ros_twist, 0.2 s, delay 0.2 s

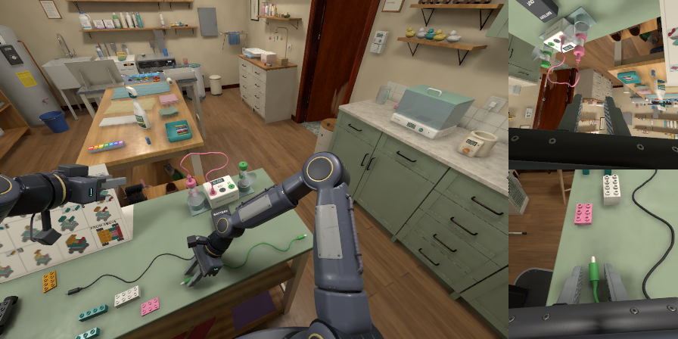R 377 82 22, -16 69 -71, 98 22 0, 30. L 516 193 351, 71 -42 -56, 51 86 0, 31. Base. Camera 54 -26 692, 73 -24 -64, -32 -95 0

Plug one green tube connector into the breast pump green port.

right_twist: {linear: {x: -0.001, y: 0.001, z: -0.003}, angular: {x: 0.00, y: 0.00, z: 0.00}}
right_gripper: {position: 0.030}
left_twist: {linear: {x: 0.000, y: 0.000, z: 0.000}, angular: {x: 0.00, y: 0.00, z: 0.00}}
left_gripper: {position: 0.031}
cmd_vel: {linear: {x: 0.000, y: 0.000}, angular: {z: 0.00}}
